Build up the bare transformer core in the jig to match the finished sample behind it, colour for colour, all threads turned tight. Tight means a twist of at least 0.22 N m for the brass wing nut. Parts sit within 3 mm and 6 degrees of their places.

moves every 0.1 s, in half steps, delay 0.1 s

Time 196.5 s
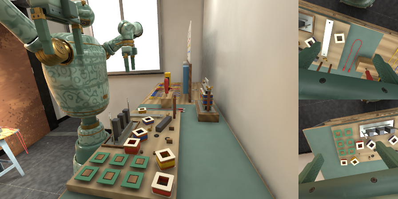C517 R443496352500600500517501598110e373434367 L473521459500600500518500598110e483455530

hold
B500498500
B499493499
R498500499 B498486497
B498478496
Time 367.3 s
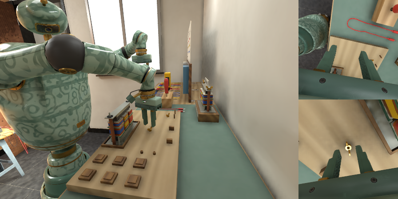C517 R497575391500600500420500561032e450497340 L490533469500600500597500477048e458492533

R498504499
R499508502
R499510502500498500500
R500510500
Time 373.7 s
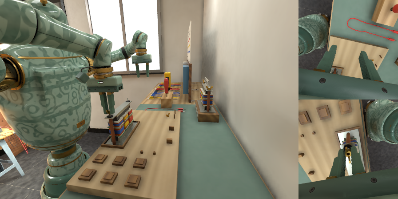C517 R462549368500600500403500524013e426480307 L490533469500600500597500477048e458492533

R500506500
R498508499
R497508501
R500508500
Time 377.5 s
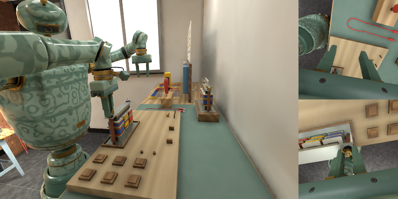C517 R462551368500600500459500409017e428494304 L490533469500600500597500477048e458492533

R498498499500610500500
R498498499500610500500
R498498499499612502500
R498498499499612502500
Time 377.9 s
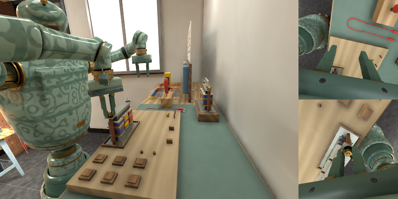C517 R462551368500600500405500469017e427486305 L490533469500600500597500477048e458492533

R498498499500610500500
R498498499500610500500e493458514
R497498501500610500500
R497498501500610500500
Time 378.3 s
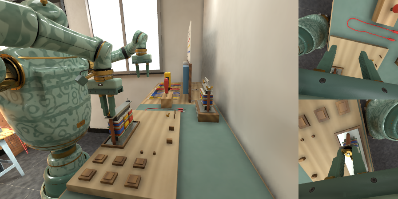C517 R462551368500600500409500541017e426480307 L490533469500600500597500477048e458492533

R497498501502610501500
R497498501501612503500
R500500500499596502500
R500498500500518500500
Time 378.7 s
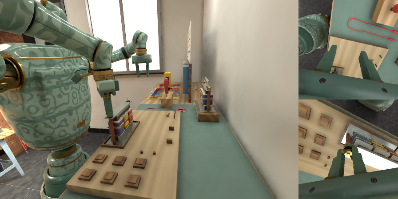C517 R462551368500600500469500595017e424471311 L490533469500600500597500477048e458492533

R500498500501434498527
R498500499501396498500
R498500499500388500500e507532486
R500500500498388499500
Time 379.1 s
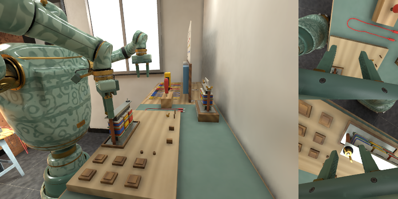C517 R462551368500600501437499578044e425476309 L490533469500600500597500477048e458492533

R499498502499390497500
R498500499500390500500
R498500499500390500500
R499500502500388500500
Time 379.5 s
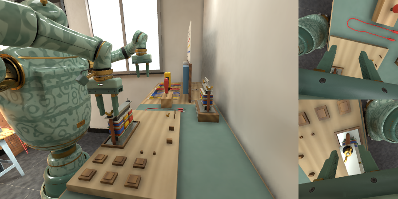C517 R461551368500600500401500516044e426482306 L490533469500600500597500477048e458492533

R500500500501390498500
R500500500501390498500
R498500499501388498500
R500498500498390499500
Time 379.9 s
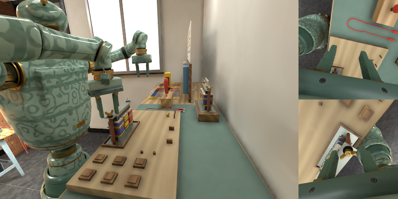C517 R462551368500600500422500437044e427490304 L490533469500600500597500477048e458492533

R499498502498390499473
R499500502501390498500
R498500499501406498500
R498500499500482500500
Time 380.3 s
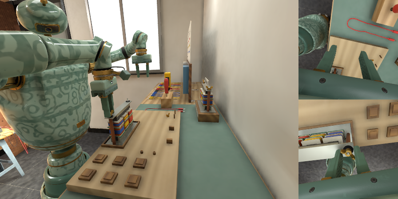C517 R462551368500600500495500400017e428498304 L490533469500600500597500477048e458492533

R500500500499564502500
R499500502500604500500
R500498500500612500500
R498498499500612500500
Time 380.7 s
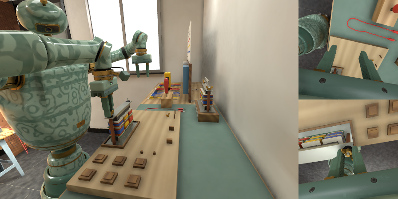C517 R462551368500600500470500405018e428496304 L490533469500600500597500477048e458492533

R500498500499612502500
R498498499499610502500
R498498499500610500500
R498498499500612500500
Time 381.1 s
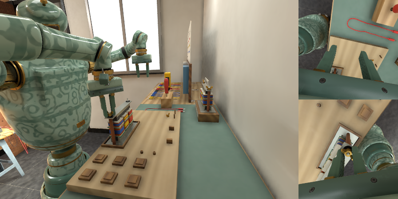C517 R462551368500600500409500459018e427488305 L490533469500600500597500477048e458492533

R498498499499612502500
R498498499499610502500
R497498501500610500500
R497500501500610500500
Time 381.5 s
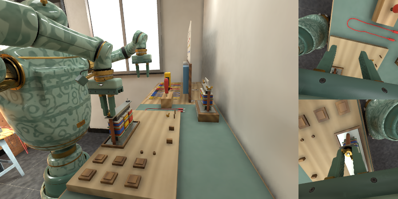C517 R462551368500600500409500541017e426480307 L490533469500600500597500477048e458492533

R497500501499610502500
R497498501499612502500
R500498500500604500500
R500498500500564500500
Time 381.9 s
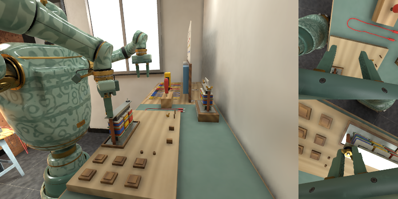C517 R462551368500600500469500595018e424471311 L490533469500600500597500477048e458492533

R498498499500522500500
hold
hold
R500498500500454500500
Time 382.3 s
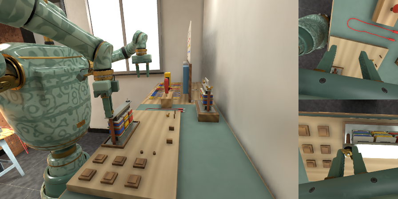C517 R462551368500600500497500600017e424468313 L490533469500600500597500477048e458492533

R500498500501408498527
R500500500501390498500
R498500499500388500500e507534486
R497500501500390500500
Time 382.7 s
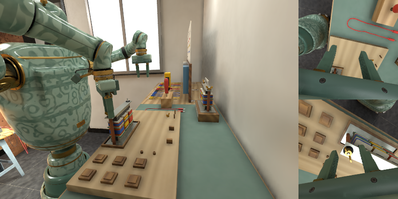C517 R462551368500600500445500584044e425474309 L490533469500600500597500477048e458492533

R499498502501390498500
R500500500501390498500
R500500500498388499500
R500500500498390499500
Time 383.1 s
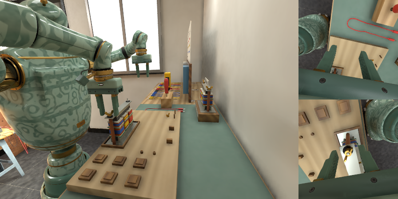C517 R462551368500600501401500515044e426482306 L490533469500600500597500477048e458492533

R500498500500390500500
R498500499501388498500
R498500499501388498500
R499500502500390500500
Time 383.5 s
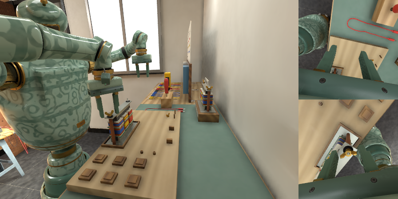C517 R462551368500600500423500437044e427491304 L490533469500600500597500477048e458492533

R499500502500390500473
R500500500501390498500
R498498499499406497500
R498500499498482499500
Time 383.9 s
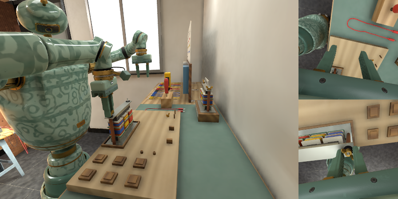C517 R462551368500600500495500400017e428499304 L490533469500600500597500477048e458492533

R499500502500564500500
R499498502500604500500
R498498499500612500500
R498498499502612501497
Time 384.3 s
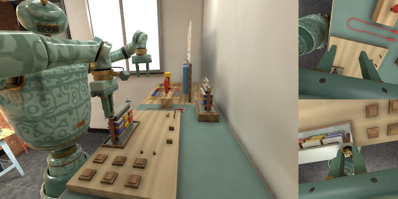C517 R462551368500600500470500405018e428496304 L490533469500600500597500477048e458492533

R498498499502612501509
R498500499499612502500
R498500499499610502500
R498498499499610502500
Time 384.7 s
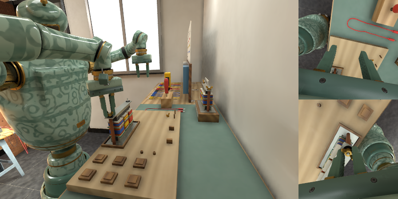C517 R462551368500600500409500459017e427488305 L490533469500600500597500477048e458492533

R498498499500612500500
R498498499500612500500
R497498501499610502500
R497498501499610502500
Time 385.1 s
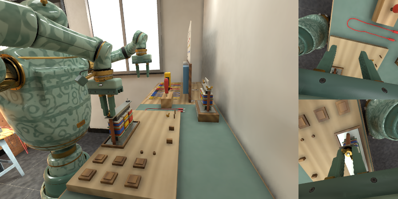C517 R462551368500600500409500541017e426480307 L490533469500600500597500477048e458492533

R497498501500610500500
R497498501500610500500
R498498499502596501500
R500498500500518500500
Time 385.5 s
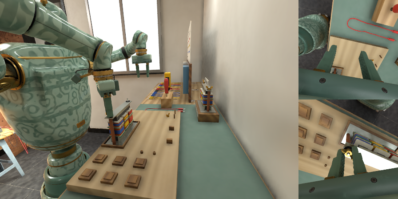C517 R462551368500600500469500595017e424471311 L490533469500600500597500477048e458492533

R500498500500436500527e505520492
R500500500500396500500
R500500500500388500500
R498500499501388498500
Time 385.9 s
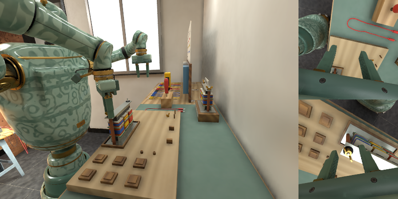C517 R462551368500600500437500578044e425476309 L490533469500600500597500477048e458492533

R498500499501388498500
R498500499500390500500
R499500502498390499500
R499498502499388497500
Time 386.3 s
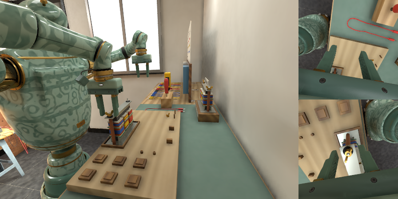C517 R461551368499600500401499516044e426483306 L490533469500600500597500477048e458492533

R500498500501390498500
R500500500500390500500
R500500500500390500500
R499500502500390500500
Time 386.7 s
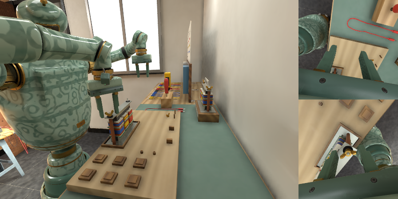C517 R462551368500600500423500437044e428491304 L490533469500600500597500477048e458492533

R497500501501390498473
R498500499501388498500
R500500500501404498500
R500500500500482500500
